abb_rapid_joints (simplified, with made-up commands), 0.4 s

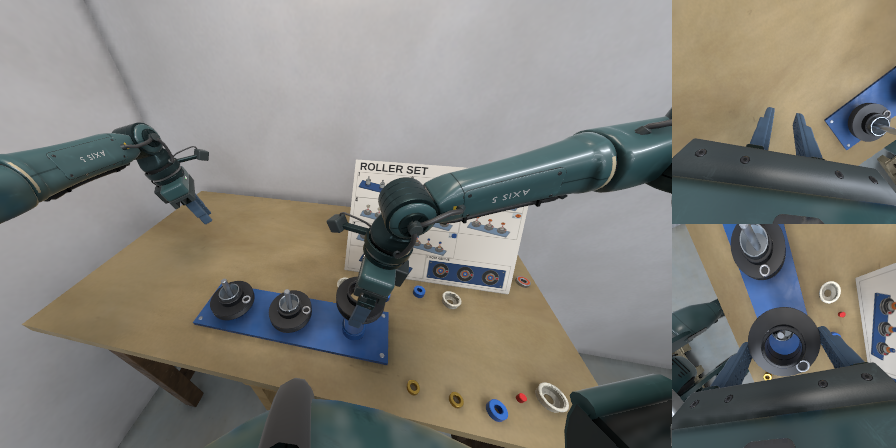R joints 114 42 -114 129 -84 62 18, 351 -99 129, 8 19 -98, 91 -42 -1, 90. L joints 98 28 -107 44 -62 78 -59, 644 252 146, 9 -26 -96, -94 -33 0, 28. Torso joints 331. Base. Camera 115 -14 492, 78 -12 -61, -16 -99 0
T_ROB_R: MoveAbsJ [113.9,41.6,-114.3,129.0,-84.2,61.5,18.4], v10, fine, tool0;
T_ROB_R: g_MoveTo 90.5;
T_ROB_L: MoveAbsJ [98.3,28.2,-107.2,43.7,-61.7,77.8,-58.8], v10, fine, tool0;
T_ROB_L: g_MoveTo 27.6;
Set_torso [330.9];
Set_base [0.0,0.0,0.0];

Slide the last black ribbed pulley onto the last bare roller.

T_ROB_R: MoveAbsJ [110.1,38.8,-116.7,128.6,-91.3,58.9,27.5], v80, fine, tool0;
T_ROB_R: g_MoveTo 80.6;
T_ROB_L: MoveAbsJ [98.3,28.3,-107.2,43.9,-61.7,77.7,-58.8], v10, fine, tool0;
Set_base [-0.3,-0.1,0.0];
